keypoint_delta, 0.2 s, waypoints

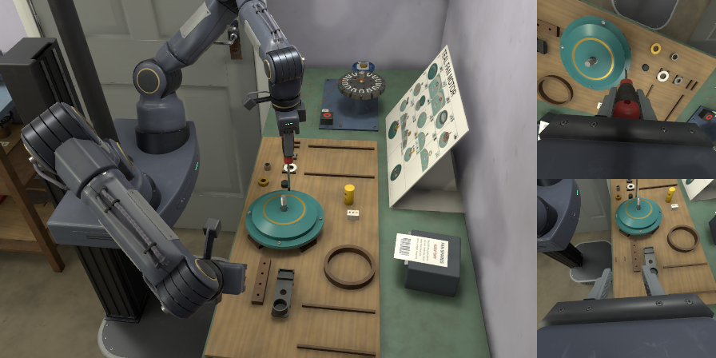R -129 746 594, 12 71 70, 99 0 -16, 50. L -1 759 983, 0 100 1, -9 -1 100, 31. Base. Camera 958, -4 66 75, 100 6 0

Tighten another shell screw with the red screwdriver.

R500500500501500500501500500 L501495501504501467493500529 B500500500
